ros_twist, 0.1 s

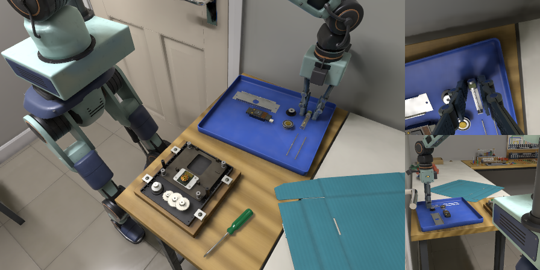R 627 283 29, 1 0 -100, 100 1 1, 22. Base. Camera 701 -335 585, -39 52 -75, 84 54 -6

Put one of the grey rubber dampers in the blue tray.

twist: {linear: {x: -0.001, y: -0.001, z: 0.037}, angular: {x: 0.00, y: 0.00, z: 0.00}}
gripper: {position: 0.028}
cmd_vel: {linear: {x: 0.000, y: 0.000}, angular: {z: 0.00}}
